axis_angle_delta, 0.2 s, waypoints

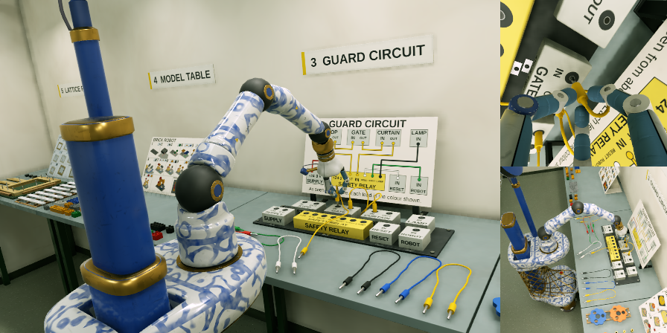R 716 12 847, 35 1 -94, 94 3 35, 16, tips 0 -18 146, 16 5 146, -13 5 146. Base. Camera -553 -697 1322, 73 64 -24, 63 -77 -12

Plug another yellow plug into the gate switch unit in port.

position: 0.2 0.1 0.5; rotation: -0.02 1.00 0.04 8.3; gripper: 2.1; thumb: 0.0 0.0 0.0; index: 0.2 0.3 0.0; middle: -0.4 0.3 0.0
base: 0.0 0.0 0.0
